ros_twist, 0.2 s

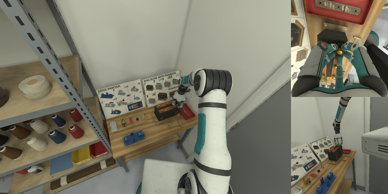R 666 -5 168, 0 0 -100, -97 26 0, 25, tips 0 -21 146, 19 -6 146, 12 16 147, -12 16 146, -20 -7 146. Base. Camera 22 196 953, 66 8 -75, 12 -99 0

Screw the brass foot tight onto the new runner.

twist: {linear: {x: 0.001, y: -0.001, z: -0.004}, angular: {x: 0.00, y: 0.00, z: 0.00}}
gripper: {position: 0.022}
thumb: {thumb_x: 0.000, thumb_y: 0.007, thumb_z: 0.000}
index: {index_x: -0.006, index_y: 0.000, index_z: 0.000}
middle: {middle_x: -0.006, middle_y: -0.008, middle_z: 0.000}
ring: {ring_x: 0.002, ring_y: -0.010, ring_z: 0.000}
little: {little_x: 0.004, little_y: 0.005, little_z: 0.000}
cmd_vel: {linear: {x: 0.000, y: 0.000}, angular: {z: 0.00}}
